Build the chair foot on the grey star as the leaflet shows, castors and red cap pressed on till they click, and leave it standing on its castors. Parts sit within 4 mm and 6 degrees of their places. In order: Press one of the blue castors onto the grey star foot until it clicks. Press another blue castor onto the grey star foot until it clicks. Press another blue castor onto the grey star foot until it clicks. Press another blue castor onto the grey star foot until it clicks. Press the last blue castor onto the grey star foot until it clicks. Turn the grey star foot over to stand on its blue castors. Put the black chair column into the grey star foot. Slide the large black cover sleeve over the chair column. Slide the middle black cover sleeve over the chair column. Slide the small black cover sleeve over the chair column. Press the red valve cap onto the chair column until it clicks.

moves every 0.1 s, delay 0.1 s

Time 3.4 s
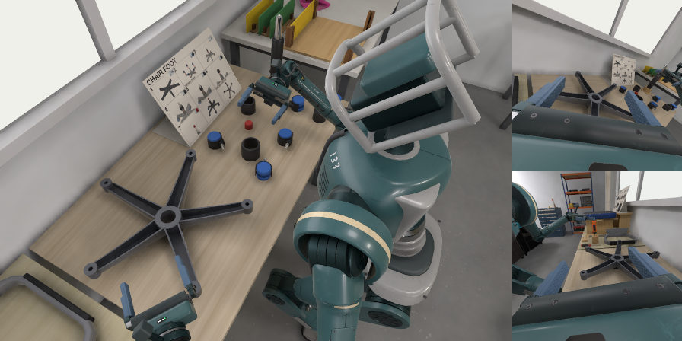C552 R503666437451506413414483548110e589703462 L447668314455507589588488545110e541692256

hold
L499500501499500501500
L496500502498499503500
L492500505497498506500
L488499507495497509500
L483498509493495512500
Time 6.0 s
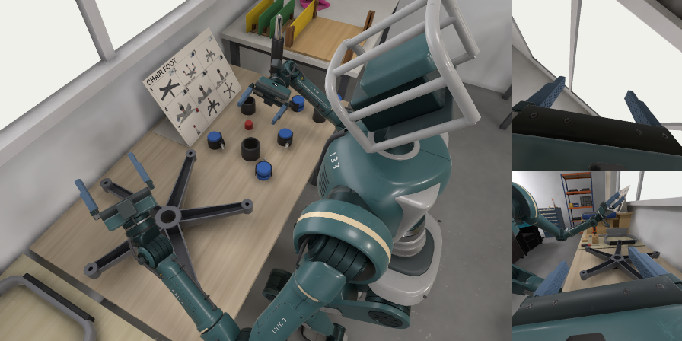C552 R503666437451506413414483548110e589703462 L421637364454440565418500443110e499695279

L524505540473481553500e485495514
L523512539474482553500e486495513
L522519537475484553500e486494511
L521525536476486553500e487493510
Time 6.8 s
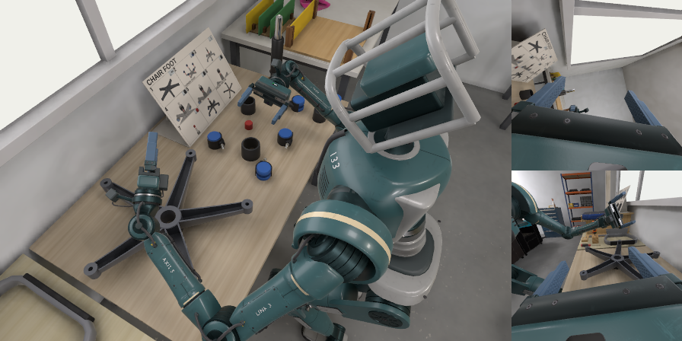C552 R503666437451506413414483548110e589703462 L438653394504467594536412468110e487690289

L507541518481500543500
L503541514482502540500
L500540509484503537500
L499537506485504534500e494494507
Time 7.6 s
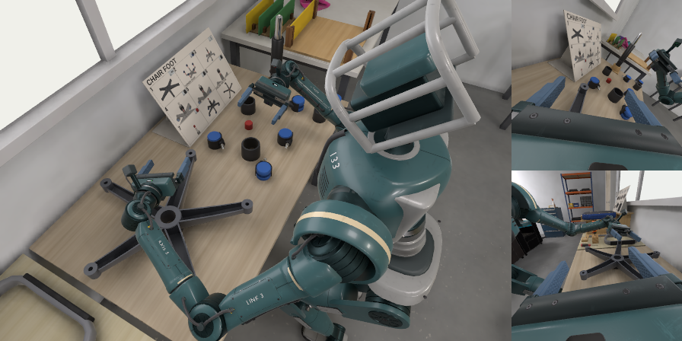C552 R503666437451506413414483548110e589703462 L440685402517525595597480488110e480684295

L495518498492504515500
L496514498493503511500
L497509498495502508500
hold
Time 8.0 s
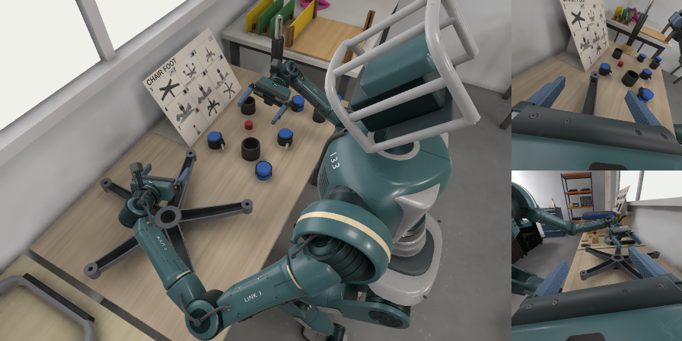C552 R503666437451506413414483548110e589703462 L438692401515539591599498484110e479683296

L500502499499501501500
hold
L500500500500500500500
hold
hold
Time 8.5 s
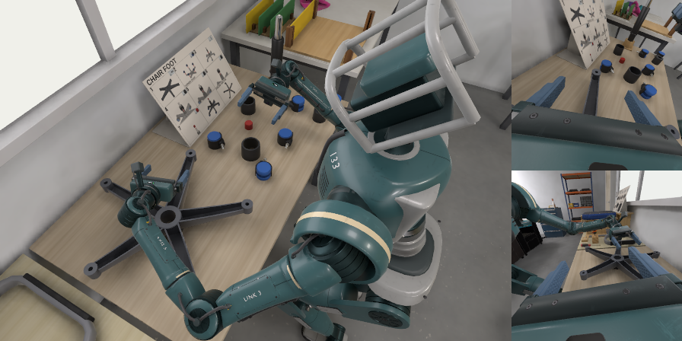C552 R503666437451506413414483548110e589703462 L437692401515541590599500483110e478682296

R500499501499500501500
R500496502498501502500e503500500
R500493505495503504500e507500501
R501489508493505506500e511500501
R501485512491506507500e514500501
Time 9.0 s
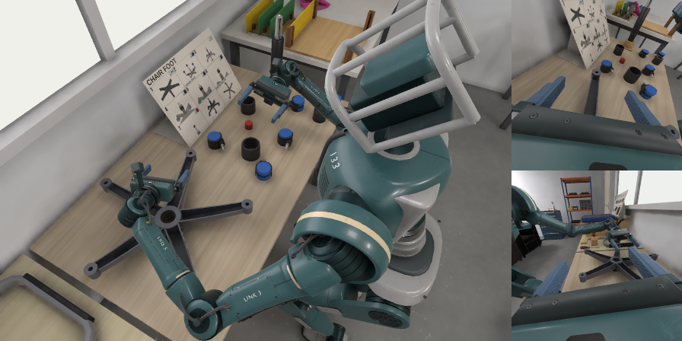C552 R503665438449502414415482550110e590703462 L437692401515541590599500483110e478682296

R501481517489508509500e516499501
R500479523487511510500e520499501
R501478529485514510500e523498500
R502477536483516510500e525497500
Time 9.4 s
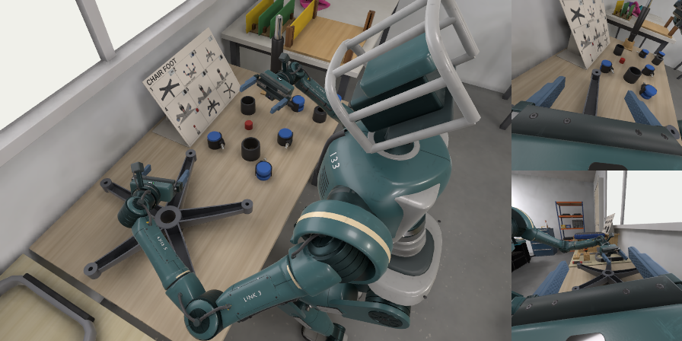C552 R503657445440482422424481562110e597703463 L437692401515541590599500483110e478682296

R502478544482519509500e527496501
R503481552482522508500e529494501
R504486558482525505500e530492501
R505493564481527502500e530491501
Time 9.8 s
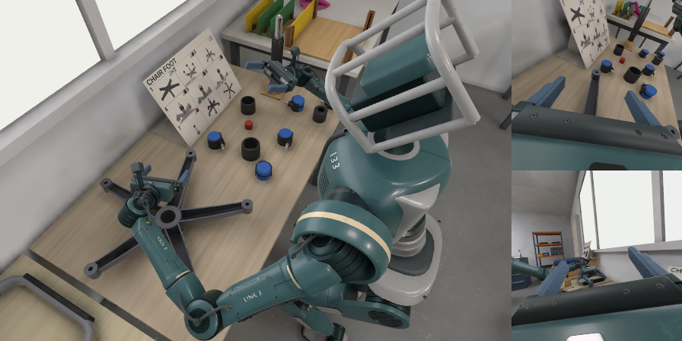C552 R504649463426457448446491584110e608701464 L437692401515541590599500483110e478682296

R507502570481529498500e530489501
R509512573482530494500e530486501
R511522572482530489500e529484502
R514534568482529484500e527483502
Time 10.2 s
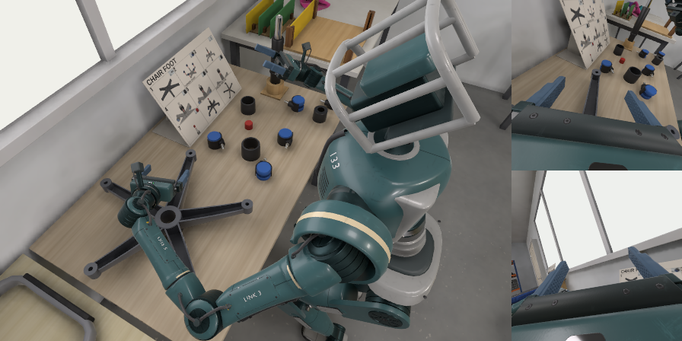C552 R507649492413452494485515598110e620696465 L437692401515541590599500483110e478682296

R518543563483527480500e526481503
R521551555484525476500e524479503
R525557546485522472500e521478504
R530559536486518470500e519478504
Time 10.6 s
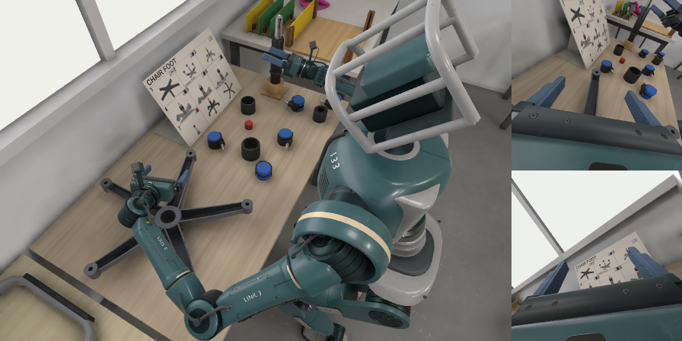C552 R515666518409481538529536589110e631688466 L437692401515541590599500483110e478682296

R533559526487514468500e517478504
R535554517488510467500e514477505
R536548508489506468500e512477506
R536542500490502469500e511478506
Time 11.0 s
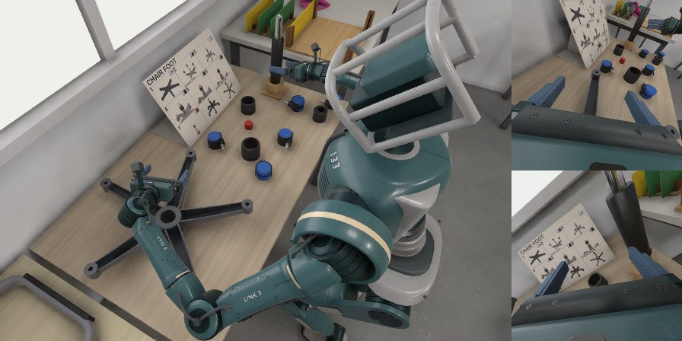C552 R528689530422528555562530573110e638678468 L437692401515541590599500483110e478682296

R535534494491498470500e508480505
R532525489492495473500e506481505
R528518487492493476500e505482505
R523514486493492480500
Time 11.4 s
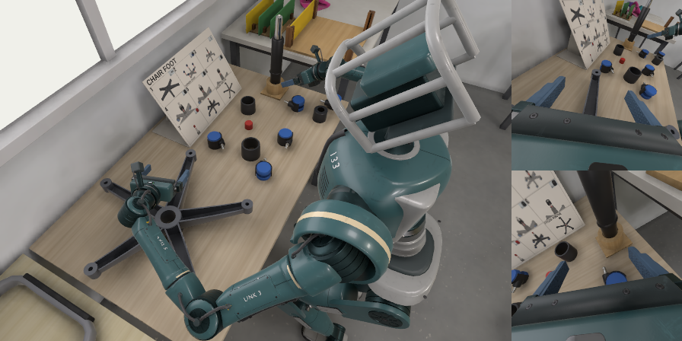C552 R543704528441564548570511571110e643670470 L437692401515541590599500483110e478682296

R519509487494491483500
R515506488495492487500
R511503490495494491500
R507502493497496494500
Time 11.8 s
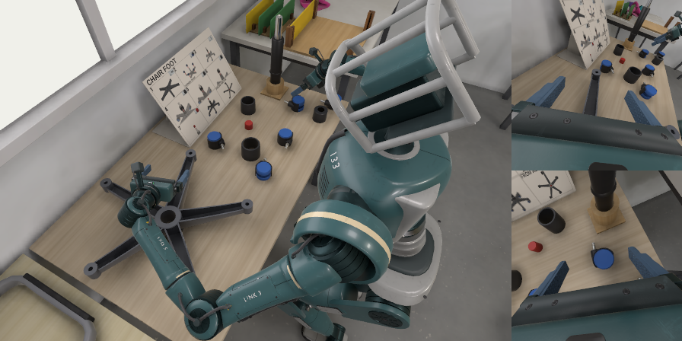C552 R551708523454581536562501579110e644664471 L437692401515541590599500483110e478682296

R503501497499498497500
R501501499499499499500
hold
R500500500500500500500
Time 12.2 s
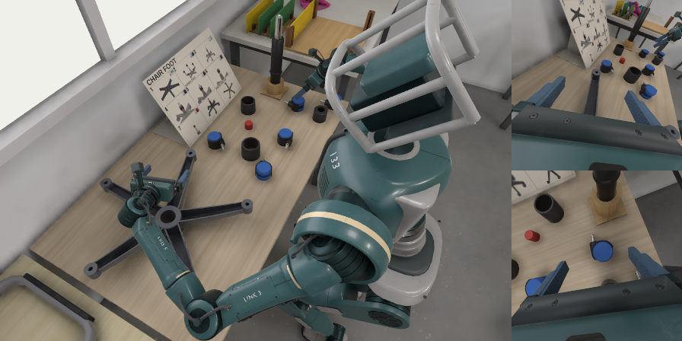C552 R553709521457585531559500581110e644663472 L437692401515541590599500483110e478682296

hold
R500501500500500500467
R501505501
R501512502
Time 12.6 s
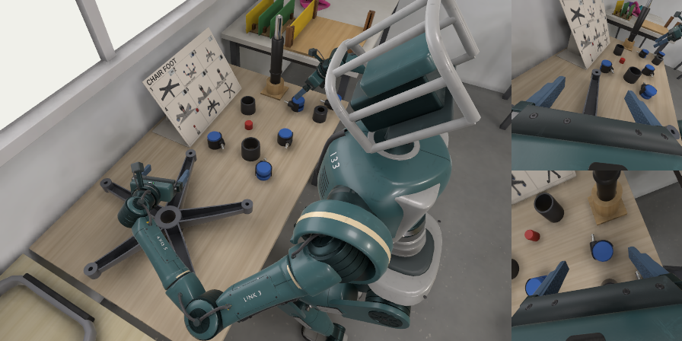C552 R553709521457585531559500581110e644663472 L437692401515541590599500483110e478682296

R502520504
R501526506
R500529506501501500500
R497530505
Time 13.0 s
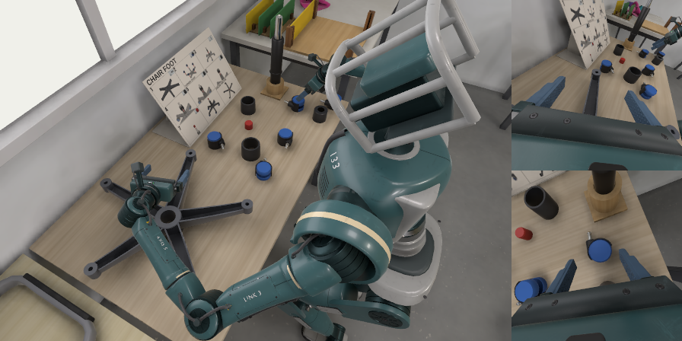C552 R553716522457585531559500581077e643664472 L437692401515541590599500483110e478682296

R495529505
R494526506
R493522507
R493518506e487490513
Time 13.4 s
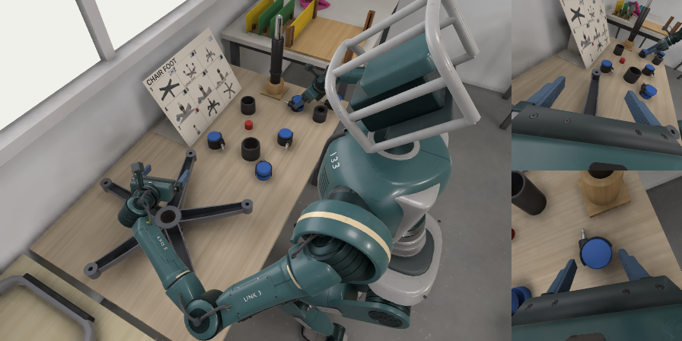C552 R552728524457585532559500581077e640662475 L437692401515541590599500483110e478682296

R494514505e487487513
R497509504e490488510
hold
hold
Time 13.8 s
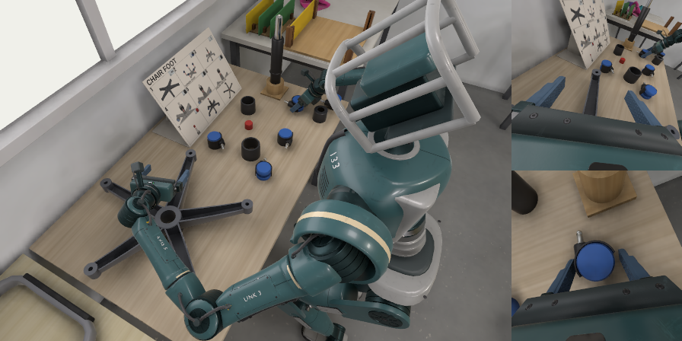C552 R549735526457585532559500581077e635658480 L437692401515541590599500483110e478682296

hold
R500500500500500500460 L502500501500500500466
R500500500500500500460 L503500502
R500500500500500500460 L505500502
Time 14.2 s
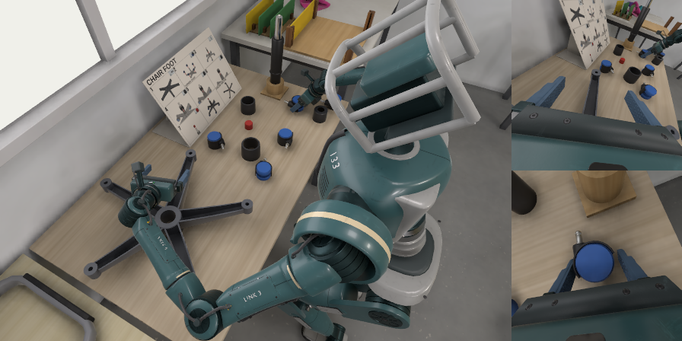C552 R549735527457585532559500581068e634658480 L438692401515541590599500483106e478682296

R500500500500500500460 L505500501
R500500500500500500490
R500500500500500500490 L501499500
R500500500500500500490
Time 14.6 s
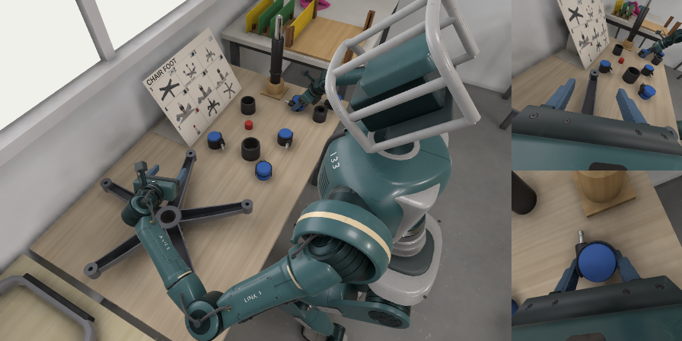C552 R549735527457585532559500581060e634658480 L439692402515541590599500483076e479682295

hold
R499494499
R499487499
R499475499 L500500500
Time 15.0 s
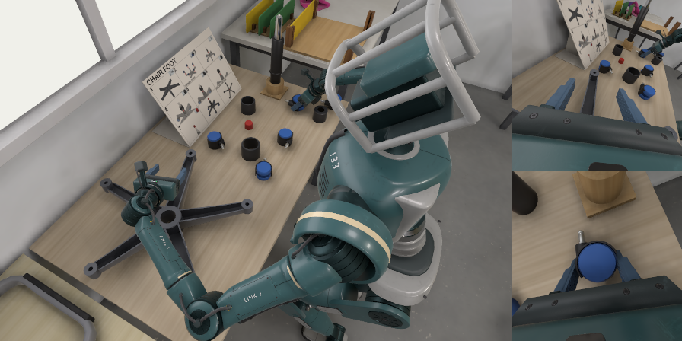C552 R549733526457585532559500581060e635657480 L439692402515541590599500483076e479682295

R500466500
R500465499
R499471499
R499482500
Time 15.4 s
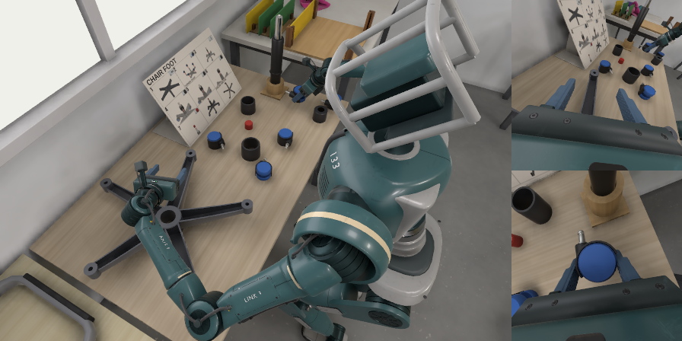C552 R549720526457585532559500581060e638658478 L439692402515541590599500483076e479682295

hold
hold
hold
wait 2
Re500509497
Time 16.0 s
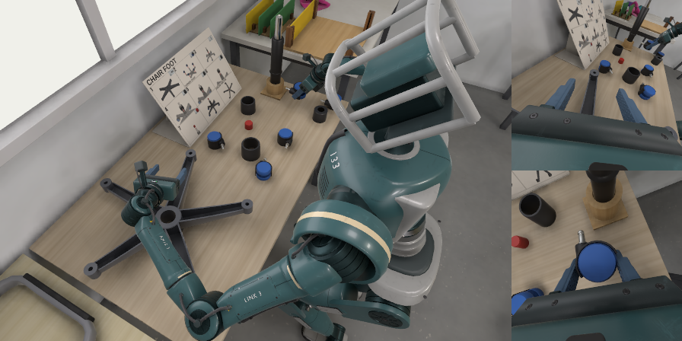C552 R549717526457585532559500581060e639659477 L439692402515541590599500483076e479682295

R500499501e499520494
Re498528491
R501499501e497531489
Re494532489 L500500500
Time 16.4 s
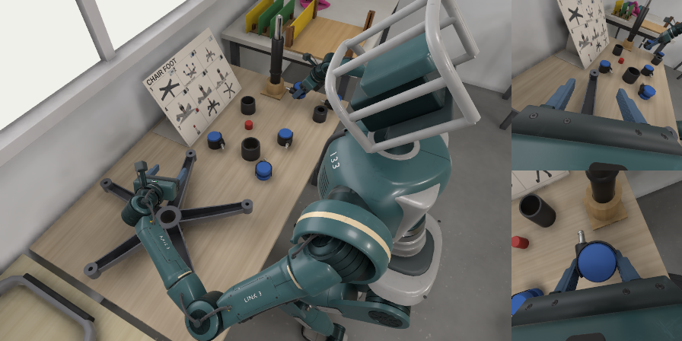C552 R549717527457585532559500581060e638665475 L439692402515541590599500483076e479682295

R500499500e492532488
R499499500501500500500e491527490
Re494516494
hold
